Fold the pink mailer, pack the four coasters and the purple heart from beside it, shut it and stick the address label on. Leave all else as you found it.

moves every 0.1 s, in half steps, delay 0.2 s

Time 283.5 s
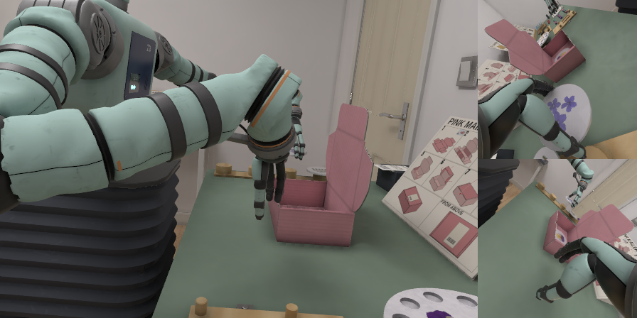C513 R513545382503600507535493593059t512503605i518575606m504576606e444521323 L545552520501600498475503597081t512516601i519406602m504411605e474507572

L491492394t499488502i498516504
L493492394
L497494396
L499496396
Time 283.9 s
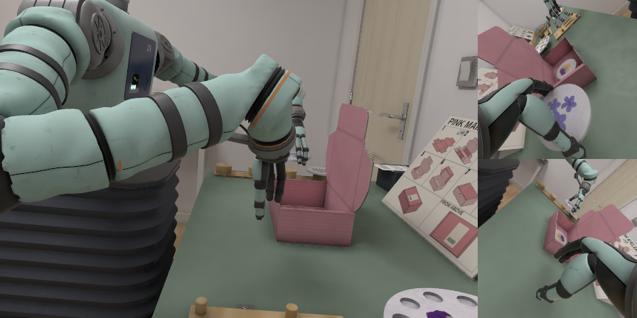C513 R513545382503600507535493593059t512503605i518575606m504576606e444521323 L543551494501600497475503597081t513515601i518406601m503410605e482510565

L497496396
L497496396
L497498396t497491503i499517505m501513502
L497500396
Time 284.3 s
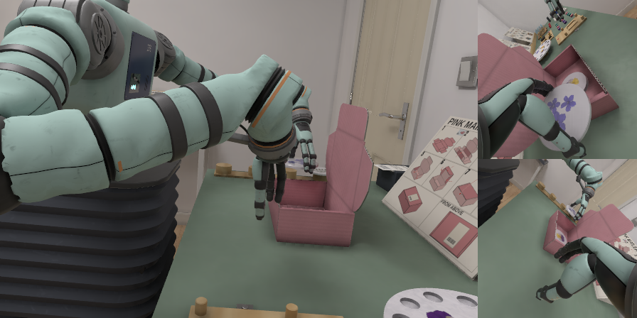C513 R513545382503600507535493593059t512503605i518575606m504576606e444521323 L543551473500600497475503597081t513515601i518406602m503411605e493513553

L497502398
L496502404t498488503i499515504m501510501
L498500442
L498498482
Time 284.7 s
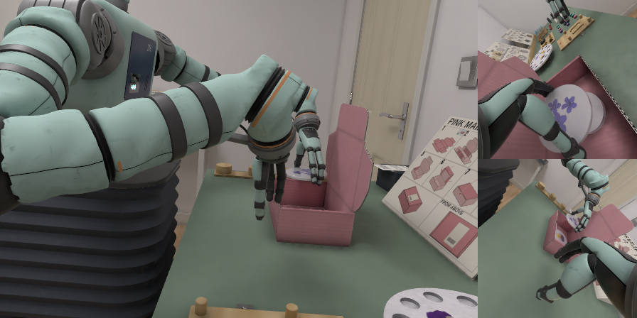C513 R513546382503600507535493593059t512503605i518575606m504576606e444521323 L543552450500600497475503597081t512518600i518408602m504412606e502515537

hold
hold
hold
hold
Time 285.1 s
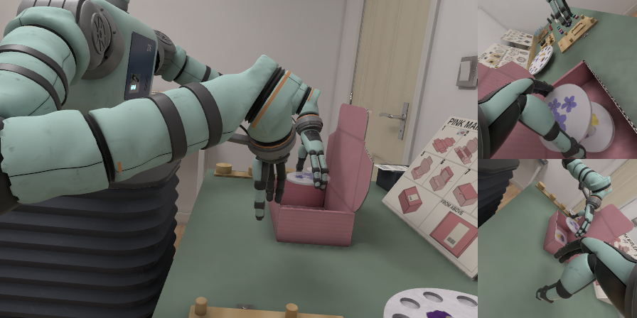C513 R513545382503600507535493593059t512503605i518575606m504576606e444521323 L543552448501600497475503597081t512516600i518407602m504411606e503515535

L498498502
hold
Lt499489503m501512501
hold
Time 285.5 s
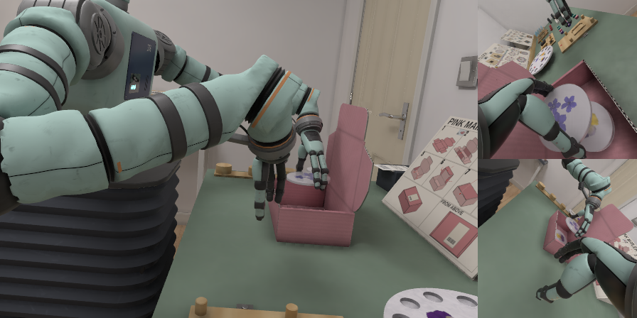C513 R513545382503600507535493593059t512503605i518575606m504576606e444521323 L543552448501600497475503597081t513517600i518407602m504411606e502516535

hold
L500534502
L500570502
L498582502
L496576502
L496552502
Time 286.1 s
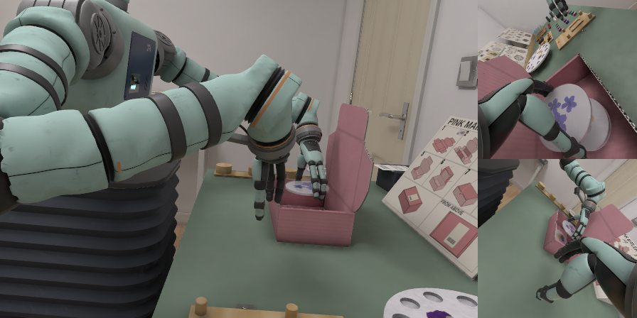C513 R513546382503600507536493593059t512503605i518575606m504576606e444521323 L544565448500600497475503597081t513517600i518407602m504411606e500522533

L496524500
L498508502
L498508502t499489503i498516504m501510502
L498508502
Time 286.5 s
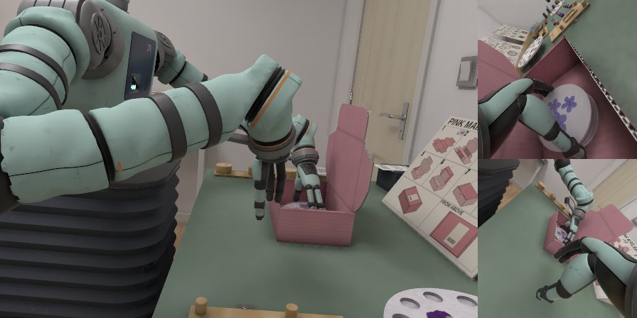C513 R513545382503600507535493593059t512503605i518575606m504576606e444521323 L544572448501600496475504597081t513517600i518407602m504412605e497526532

hold
hold
hold
L498504502t499494502i499508503m500505501
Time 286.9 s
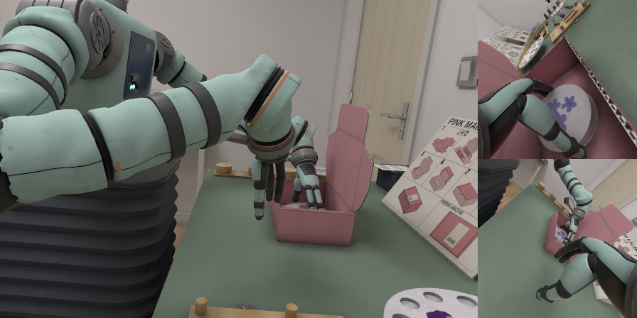C513 R513545382503600507535493593059t512503605i518575606m504576606e444521323 L544572448502600495475505597081t513517600i518407602m504411605e497527532

L498502502t499500500i500500501m500500501
L498500502t500501500i500499500m500499500
L498492502t500502499i500500499m500499500
L498460504t500502499i500498499m500499499
L499424510502498500500t497501498i500496497m500498498
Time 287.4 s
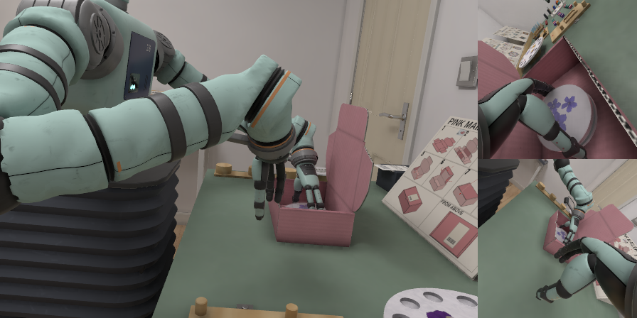C513 R513546382503600507535493593059t512503605i518575606m504576606e444521323 L544572448501600496475505597081t513519600i518404601m503409605e497526532

L498414534500496500500t501506495i500489492m500488492
L497426563500494502500t501509492i500491492m500487491
L497448585500490502500t501507494m500488491
L498468599500488500500i500495495m500493495
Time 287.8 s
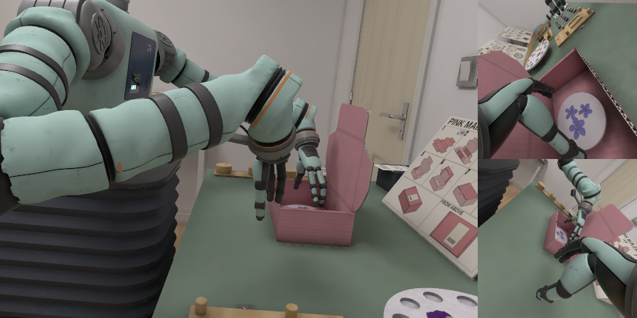C513 R513545381503600507535493593059t512503605i518575606m504576606e444521323 L543556455501600497472504596081t513525595i518398598m503400599e499517541

L497482605500490502500i500497497
L497488605500490502500
L497492605500488500500
L497496605500488500500
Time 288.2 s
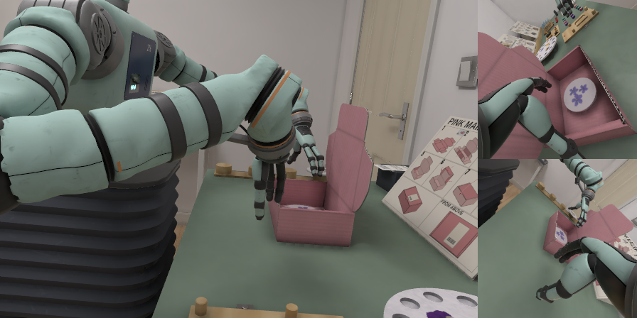C513 R513545382503600507535493593059t512503605i518575606m504576606e444521323 L543552474502600497465504594081t513528592i518394593m503393594e490512557

L499498605500488502500
L503500604502488502500
L507502604502486502500
L513502603500484500500
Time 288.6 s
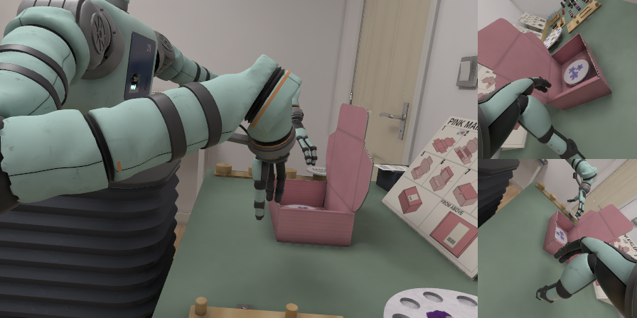C513 R513545382503600507535493593059t512503605i518575606m504576606e444521323 L543551500502600497455504589081t513528592i518394593m503393594e478507570

L521502600500484500500
L528504596502482500500
L543508588502478500500
L560510578500476500500
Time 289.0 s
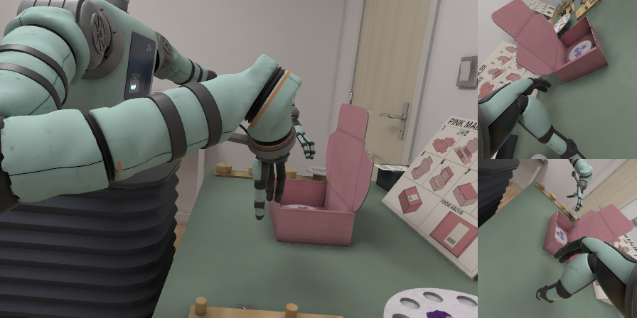C513 R513545382503600507536493593059t512503605i518575606m504576606e444521323 L547552520502600497446504584081t513528592i518394593m503393594e470504575

L575512563502474500500
L584516550502474500500
L591518539502474498500
L586516531502474498500
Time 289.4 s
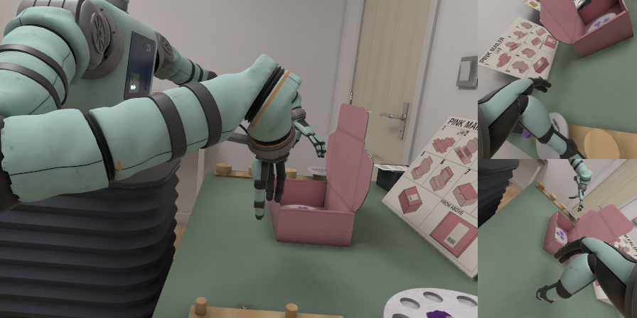C513 R513545382503600507536493593059t512503605i518575606m504576606e444521323 L561555536502600497431503573081t513528592i518394593m503393594e477507570

L552506517
L517500504504494498500
hold
hold
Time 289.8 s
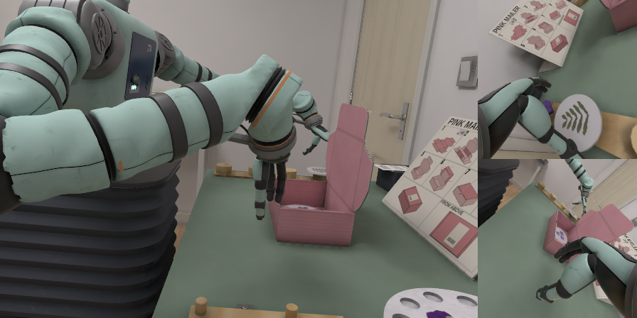C513 R514546382503600507535493593059t512503605i518575606m504576606e444521323 L576559543502600497422503562081t513528592i518394593m503393594e485509563

hold
hold
L500498496
hold
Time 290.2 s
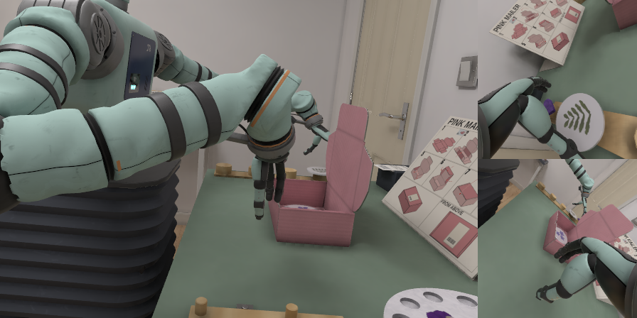C513 R513545382503600507535493593059t512503605i518575606m504576606e444521323 L575559543503600498421503562081t513528592i518394593m503393594e485509563

hold
hold
L496512500t500498502i500503502m500502502
L496530502t500496504i500505504m500505504
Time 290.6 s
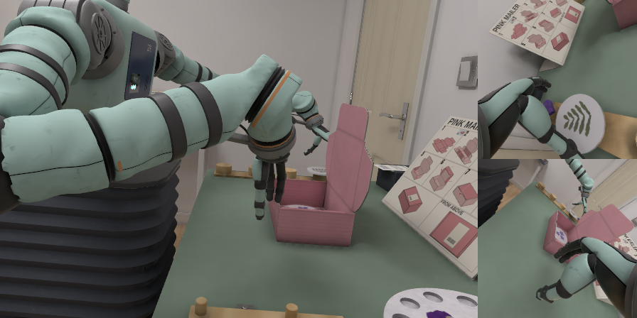C513 R513545382503600507535493593059t512503605i518575606m504576606e444521323 L576559542503600498421503562081t513528592i518394593m503393594e485509563

L496536502
L498534500t500496503i500504503m500504503
L498530498
L498522498t500499500
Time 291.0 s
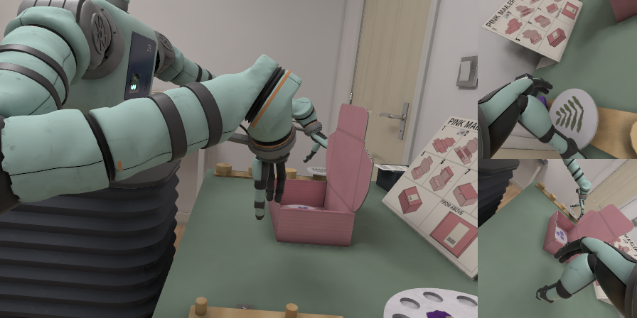C513 R513545382503600507536493593059t512503605i518575606m504576606e444521323 L575567542503600498422503562081t513524596i518398597m503398598e485513561

L498514498t500498501i500504502m500502501
L498506500t500501499i501500500m501500500
L498500500t500498501i500502501m500501500
Lt500499500i500498499m500499499
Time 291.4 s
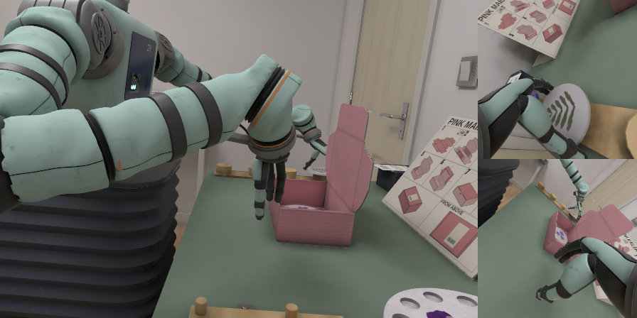C513 R513545382503600507535493593059t512503605i518575606m504576606e444521323 L575571542503600498421503562081t513523596i518401598m504399599e486515560

Lt500499500
hold
Lt500501500
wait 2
L498494500
hold
L496496500
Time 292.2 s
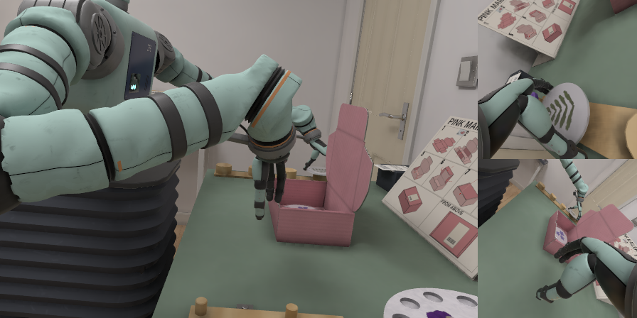C513 R513545382503600507535493593059t512503605i518575606m504576606e444521323 L575571542503600498422503562081t513522597i518400597m503399598e486515560

hold
hold
Lt500495503i500505503m500505503
hold
Li500505503m500504503
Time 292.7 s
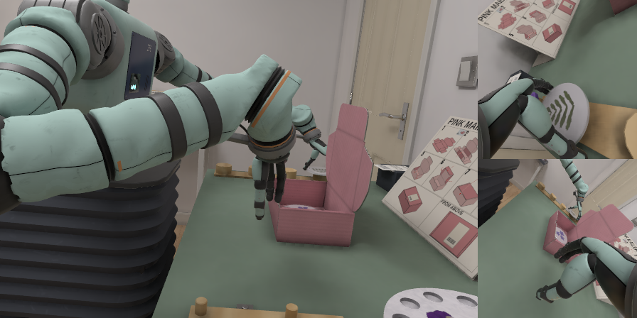C513 R513545382503600507535493593059t512503605i518575606m504576606e444521323 L575571542503600498422503562081t513522597i518400597m503399598e485515560

Li500504503m500504503
Lt500502499i500499500m500504503
Lt500503498i500499499m500505503
Lm500505503
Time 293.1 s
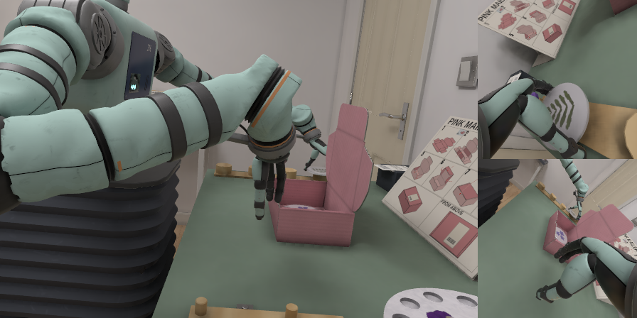C513 R513545382503600507535493593059t512503605i518575606m504576606e444521323 L575570542503600498422503562081t513519599i518403600m503406603e486515560

Lm500505502
Lm500506501
L498496500t500499500m500501500
Lt500492503i500505502m500502500
Lt500485506i500509504m500505501
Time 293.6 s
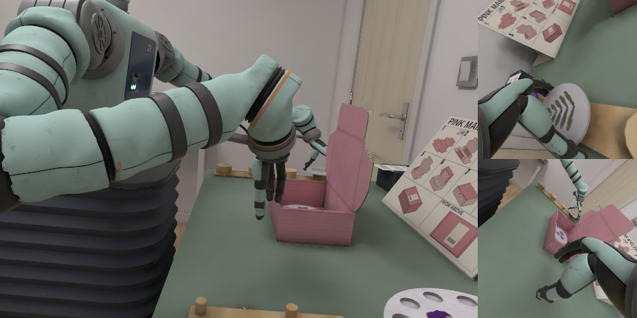C513 R513545382503600507535493593059t512503605i518575606m504576606e444521323 L575571542503600498421503562081t513522597i518402599m503411605e486515560

Lt500482506i499512504m500508501
Lm500510501
Lt500485504i499511503m500511501
Lt499486504m501512501
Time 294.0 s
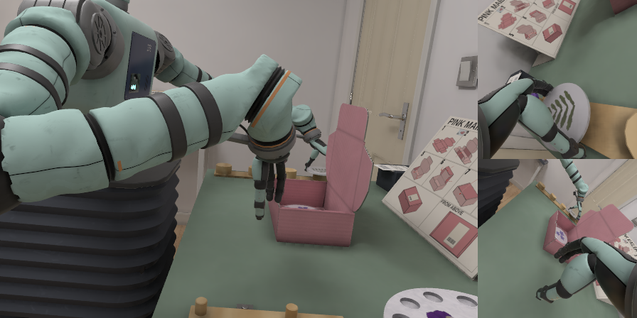C513 R513545382503600507535493593059t512503605i518575606m504576606e444521323 L575571542503600498422503562081t513515600i518407601m503410605e486515560

hold
Lt498487503
hold
hold
hold
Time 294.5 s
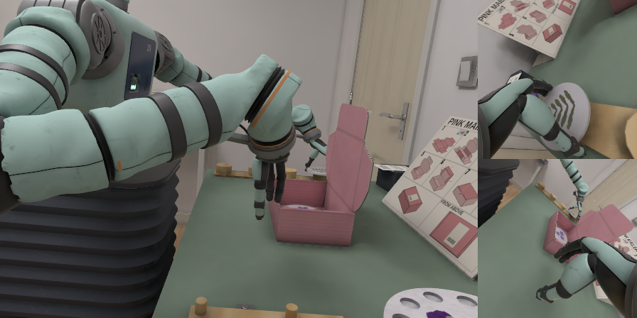C513 R513545382503600507535493593059t512503605i518575606m504576606e444521323 L575570542503600498422503562081t513514601i518406601m503410605e486515560

hold
Lt497488503i500512504
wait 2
L498488500
L498474500
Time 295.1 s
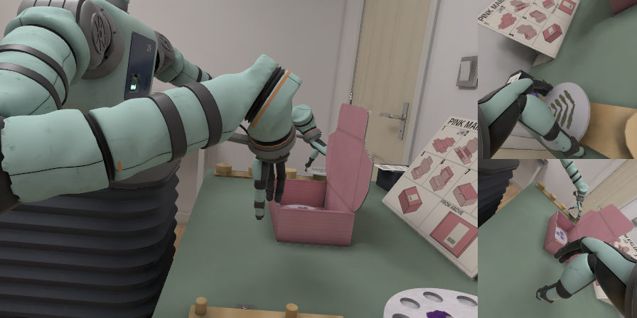C513 R513545382503600507535493593059t512503605i518575606m504576606e444521323 L575570542503600498421503562081t513515601i518406601m503410605e486515560

L494444499498502500500t498488503m501513502
L483416494498506500500
L454422483500514500500
L425446472500524500500
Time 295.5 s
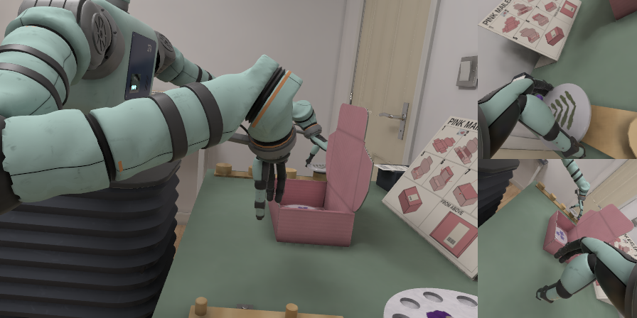C513 R514545382503600507535493593059t512503605i518575606m504576606e444521323 L575562542503600498422503563081t512515601i519406601m503410605e484510564

L412468465498530500500t499489503i498512504
L409484459498532500500
L416492446498530502500e466486524
L428492431498528502500
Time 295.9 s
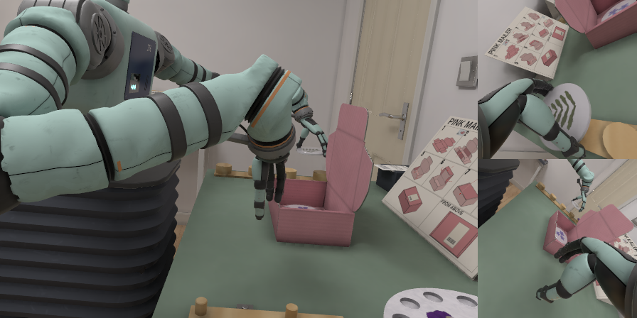C513 R513545382503600507535493593059t512503605i518575606m504576606e444521323 L559552535503600498435504576081t512516601i518406601m504410605e472505574

L445492417498526502500
L460494406498524502500
L473496400500520502500t499489502
L484496401500516502500
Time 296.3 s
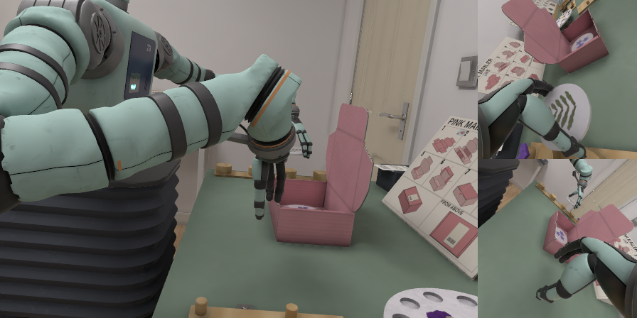C513 R513545382503600507536493593059t512503605i518575606m504576606e444521323 L545551516502600497453504588081t513516601i518406601m503410605e471505574

L492494400498516500500
L496494400498514500500
L498496400498512500500
L500496400500512498500
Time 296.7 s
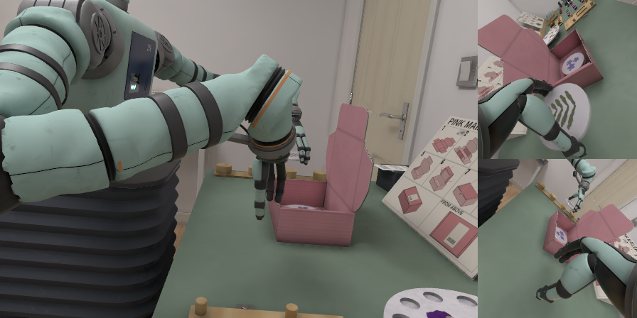C513 R513545382503600507535493593059t512503605i518575606m504576606e444521323 L543551497501600497463503593081t514514601i518406601m503410605e482509566

L500496400500510498500i499514503m501514501
L498496402498508500500
L498498402498508500500
L498500402500506498500
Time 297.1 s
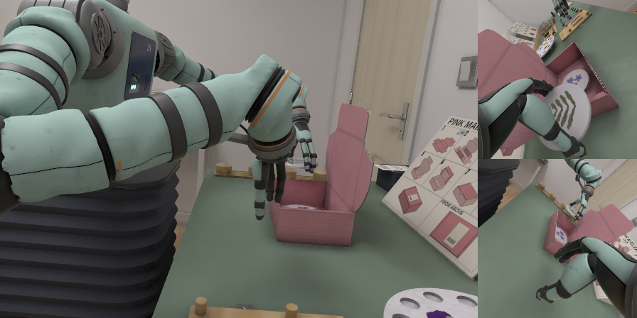C513 R513545382503600507535493593059t512503605i518575606m504576606e444521323 L543551474501600497471503596081t514514601i518407601m503410605e493512553

L498500402500504498500
L496502408
L496500444
hold
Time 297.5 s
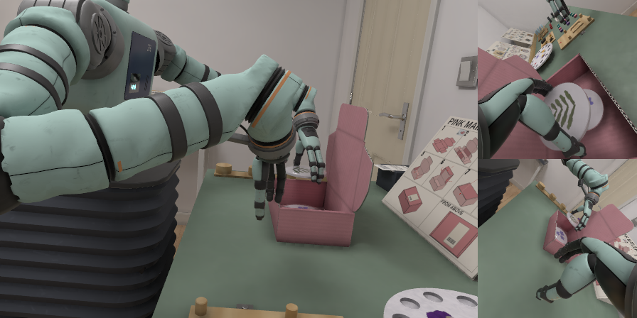C513 R513546382503600507535493593059t512503605i518575606m504576606e444521323 L544552450501600498475503597081t514515601i518407601m503411605e502514537

hold
hold
hold
hold
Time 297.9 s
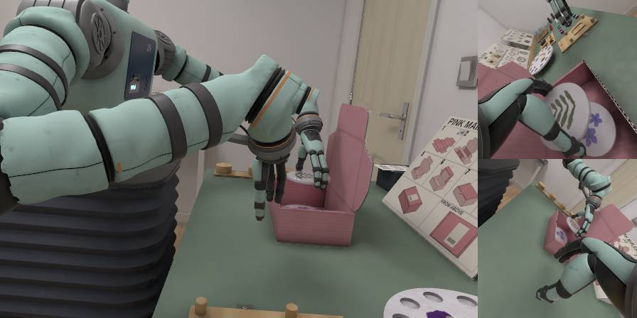C513 R513545382503600507535493593059t512503605i518575606m504576606e444521323 L543552448501600497475503597081t514515601i518407601m503411605e503515535

hold
L498498502
Lt497491502i499513504
hold
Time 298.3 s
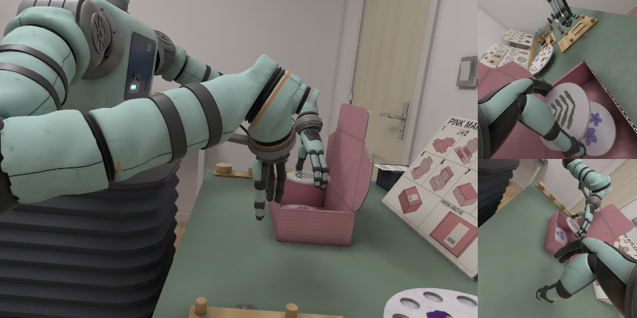C513 R513546382503600507536493593059t512503605i518575606m504576606e444521323 L544552448501600497475503597081t514515601i518407601m503411605e503515535

hold
L498528502
L498560502
L498568502
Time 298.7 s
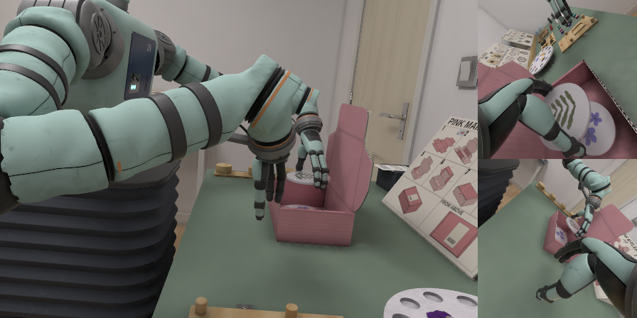C513 R513546382503600507535493593059t512503605i518575606m504576606e444521323 L544557448501600497475503597081t513515601i518407601m503411605e502516535

L498564502
L498546502
L498522502
L496508500
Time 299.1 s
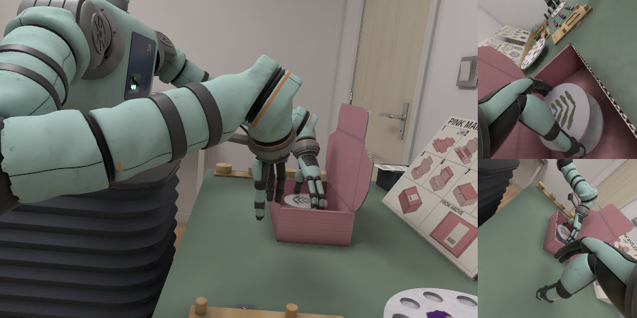C513 R513546382503600507536493593059t512503605i518575606m504576606e444521323 L544569448501600497475503597081t513515601i518407601m503411605e499524533

L496502500
L498500502
hold
hold
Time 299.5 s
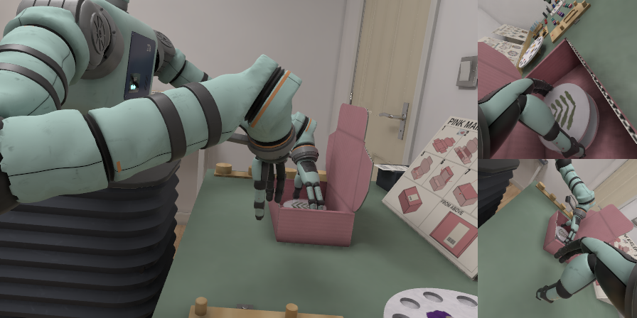C513 R513545382503600507535493593059t512503605i518575606m504576606e444521323 L543571448501600497475503597081t513515601i518407601m503411605e498524533

L498498500498500500500t498493502i499510503m501511501
Lt499498501i500503501m500504501
Lt500501500i500499500m500499500
Lt500501499i500499499m500499499
Lt499501499i500499499m500499499
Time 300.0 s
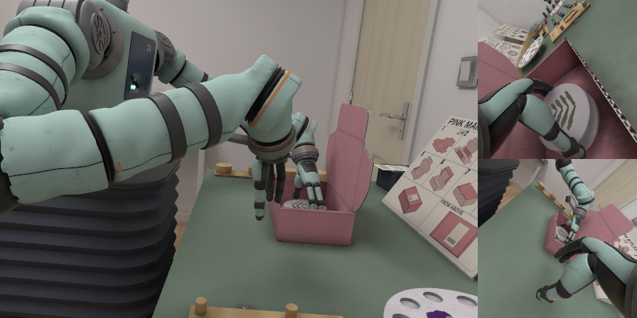C513 R513546382503600507535493593059t512503605i518575606m504576606e444521323 L544571448501600497475503597081t513517600i518406601m503409605e499524532

Lt498501499i500498499m500498499
Lt500504498i500493496m500493496
Lt501510492i499489492m500488491
Lt501510491i499491494m500488491
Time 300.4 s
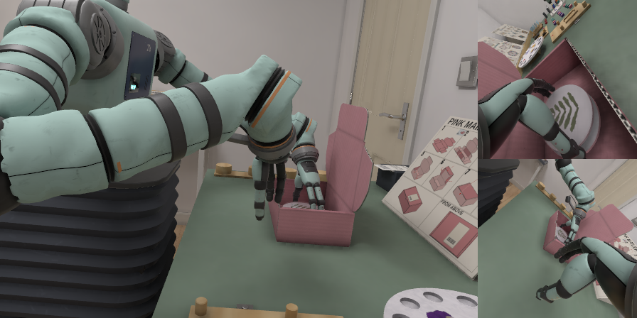C513 R513545382503600507535493593059t512503605i518575606m504576606e444521323 L543571448501600497475503597081t512519599i519402599m503406603e498524532

L498498502t500506494i499496497
Lt500502498m500496498
Li500501501
Lt500499502
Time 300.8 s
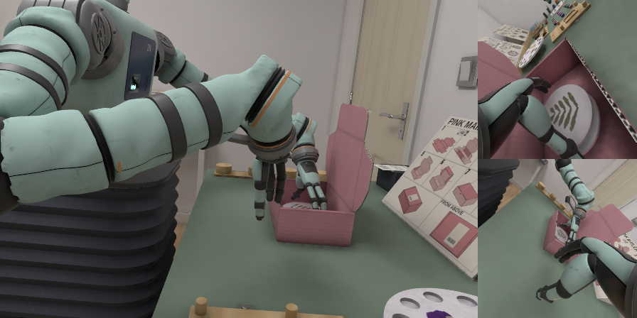C513 R513545382503600507535493593059t512503605i518575606m504576606e444521323 L543571448501600497475503597081t513527593i518395594m503394595e498524533

Lt500499501
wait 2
L498490502
L499450506500498500500
L498414518498494500500
L497418551498484500500
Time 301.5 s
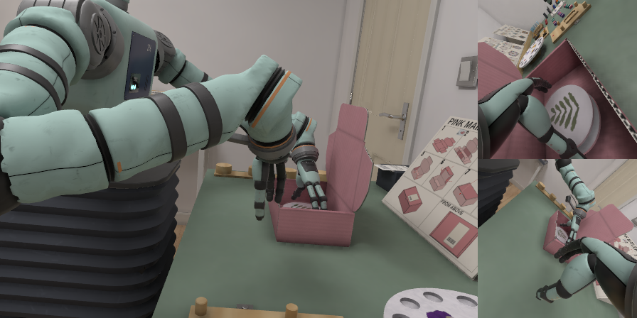C513 R513546382503600507535493593059t512503605i518575606m504576606e444521323 L544566448501600497474503597081t513527593i518395594m503394595e499522534

L498440575496476500500
L498470555496482502500
L498490522
hold
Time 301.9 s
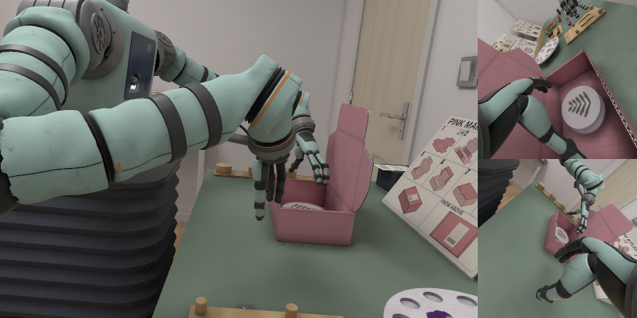C513 R513545382503600507535493593059t512503605i518575606m504576606e444521323 L543554459501600494462506592081t513527593i518395594m503394595e497516546

hold
L497492547498484500500t500498501i500503502m500504502
L496486595494468501500t500494505i500508506m500509506e449494574
L496486613492462501500t500489507i500512508m500513508e438492579
